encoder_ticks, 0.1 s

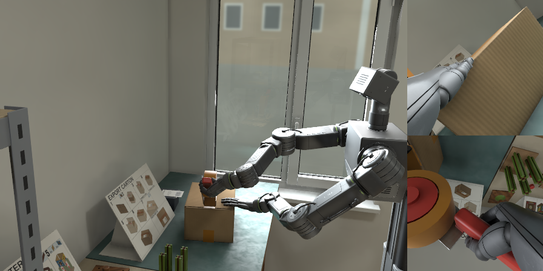R joints 85 -8 -102 62 -156 77 128, 675 56 1134, 87 -48 13, 32 34 -88, 0, tips 17 36 101, 18 49 104, 3 31 91, -7 23 86, -17 29 81. L joints 44 1 -84 73 -22 -54 82, 548 -148 912, 46 -16 -88, -83 29 -48, 25, tips 46 -87 62, 22 -121 81, 4 -129 84, -15 -122 81, -34 -103 71. Torso joints 842. Base. Camera 417 1455 1714, 17 -95 -26, -98 -18 2
3013,1959,883,2750,275,2924,3508,0,17,36,101,18,49,104,3,31,91,-7,23,86,-17,29,81,2553,2060,1094,2883,1803,1435,2986,25,46,-87,62,22,-121,81,4,-129,84,-15,-122,81,-34,-103,71,842,0,0,2048

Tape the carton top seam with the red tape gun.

3006,1944,880,2729,274,2920,3503,1,13,52,94,17,35,99,2,26,86,-7,19,80,-15,26,78,2553,2058,1094,2876,1814,1440,2982,10,46,-87,62,24,-116,86,3,-126,88,-16,-119,83,-33,-101,74,841,0,0,2048
